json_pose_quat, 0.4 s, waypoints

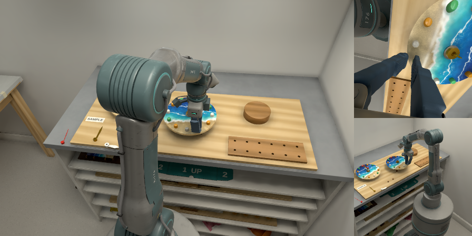R 444 -74 91, 0 -1 -100, 100 0 0, 13. Base. Camera -201 -171 789, 68 19 -71, 21 -98 -5
{"arm": {"position": [0.444, -0.074, 0.091], "rotation": [0.003, 0.706, 0.708, -0.005], "gripper": 0.013}, "base": [0.000, 0.000, 0.000]}

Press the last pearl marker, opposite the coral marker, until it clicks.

{"arm": {"position": [0.433, -0.029, 0.093], "rotation": [0.002, 0.706, 0.708, -0.007]}}
